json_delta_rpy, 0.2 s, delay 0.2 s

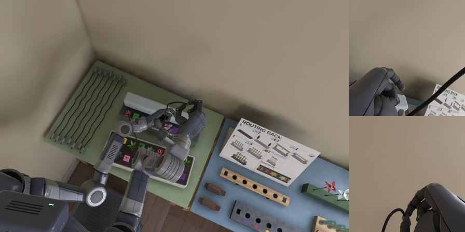R 572 -228 668, 75 49 -45, 66 -66 37, 3, tips 18 33 107, 19 57 109, 6 45 63, -10 42 56, -22 42 51. L 610 -194 319, 10 -95 -29, -99 -11 0, 37, tips 15 -11 112, 15 -82 113, 7 -44 74, -10 -40 66, -22 -39 60. Base. Camera 200 -272 1477, 36 7 -93, 40 -91 8

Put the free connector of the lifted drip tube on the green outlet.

{"right": {"grip": 0.00}, "left": {"position": {"x": -9.3, "y": 20.0, "z": 2.2}, "rotation": {"roll": 4.2, "pitch": 0.5, "yaw": -0.1}}}
